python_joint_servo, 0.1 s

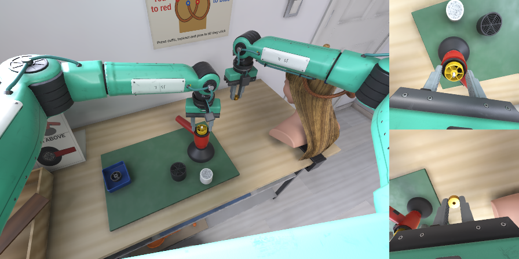R joints 89 40 -93 80 -90 86 -149, 689 -271 196, -1 0 -100, 15 -99 0, 23. L joints 92 3 -102 83 -86 79 70, 560 -105 171, -1 1 -100, 17 99 0, 50. Torso joints 631. Base. Head -9 49. Camera 133 -14 669, 64 -10 -76, -15 -99 0
right.servo_j([1.553, 0.696, -1.630, 1.394, -1.572, 1.500, -2.595])
right.gripper.move(0.023)
left.servo_j([1.611, 0.045, -1.779, 1.443, -1.503, 1.376, 1.216])
left.gripper.move(0.050)
torso.move(0.631)
base.move(0.000, 0.000, 0.000)
head.move(-0.151, 0.859)

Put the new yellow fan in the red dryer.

right.gripper.move(0.017)
left.gripper.move(0.055)
